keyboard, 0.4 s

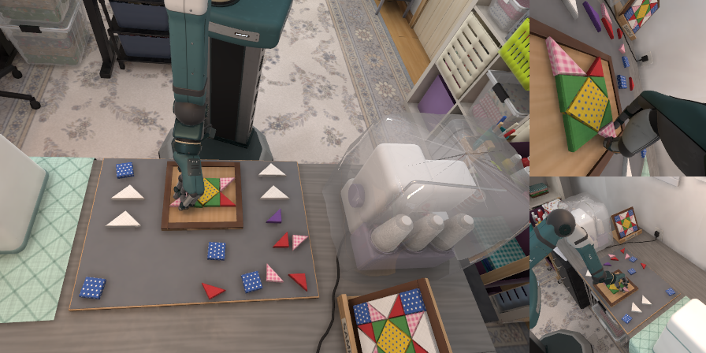R -111 744 391, -41 89 -22, 47 0 -88, 10, tips 15 27 125, 16 61 126, 7 44 69. Base. Camera 782, 12 83 54, 99 -14 0

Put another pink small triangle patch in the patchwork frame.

> z7 thumb 0 -2 0 index 0 7 0 middle 0 0 2
